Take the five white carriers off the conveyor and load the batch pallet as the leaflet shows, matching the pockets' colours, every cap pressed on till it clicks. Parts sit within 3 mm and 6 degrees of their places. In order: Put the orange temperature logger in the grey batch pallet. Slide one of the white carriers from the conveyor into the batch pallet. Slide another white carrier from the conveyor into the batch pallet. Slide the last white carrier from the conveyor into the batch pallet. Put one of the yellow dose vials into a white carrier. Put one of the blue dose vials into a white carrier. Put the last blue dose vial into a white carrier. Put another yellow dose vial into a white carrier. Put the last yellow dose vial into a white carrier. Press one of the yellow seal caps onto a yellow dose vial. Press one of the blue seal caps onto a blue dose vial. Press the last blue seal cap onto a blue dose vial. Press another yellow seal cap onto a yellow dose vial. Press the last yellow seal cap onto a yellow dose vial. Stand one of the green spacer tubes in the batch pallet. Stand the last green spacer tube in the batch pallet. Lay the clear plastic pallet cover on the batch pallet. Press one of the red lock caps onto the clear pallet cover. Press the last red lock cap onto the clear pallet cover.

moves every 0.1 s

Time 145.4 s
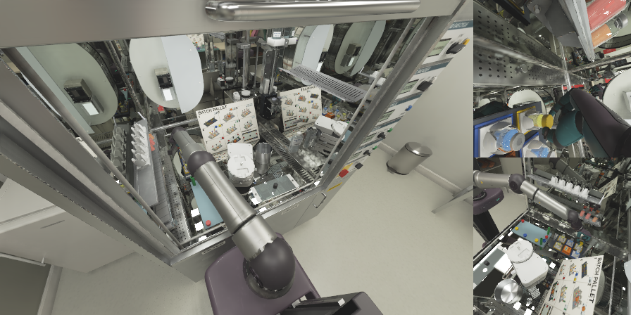C545 R408674443518590540409500542014t515525624i515563625m507545563r490543556l478542551e470603340

R502506499
Rt502512497i502489497
Rt502514497i502487496
Rt503516496i503485495
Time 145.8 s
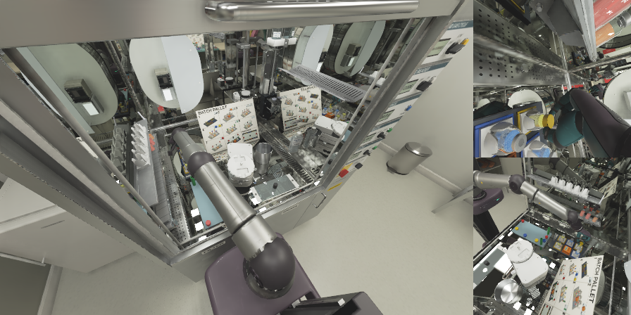C545 R408675443518590541409499542013t514526624i516562625m507545563r490543556l478542551e469604340

Rt503517496i503483495
Rt503519495i503481494
Rt503520494i503481493
R502502499t502511498i502489497
R502501499t500501500i500499500
R502500499t500498500i500502500
Rt500496500i500504500
